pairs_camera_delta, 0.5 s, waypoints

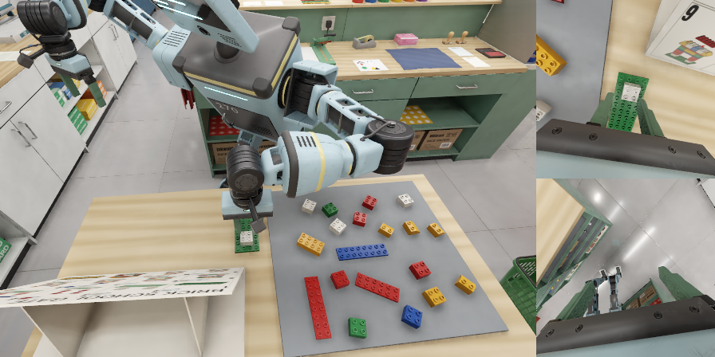R -536 -242 772, 0 68 73, -87 -36 33, 110. L -47 123 653, -1 68 73, -100 6 -7, 41. Base. Camera 625, 0 -68 -73

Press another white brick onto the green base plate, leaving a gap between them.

R: position x=+0 y=+0 z=+1 | L: position x=+193 y=-46 z=+23 rotation rx=+0.0 ry=-3.1 rz=-3.5 | base forward=+0 left=+0 turn_left=+0.0
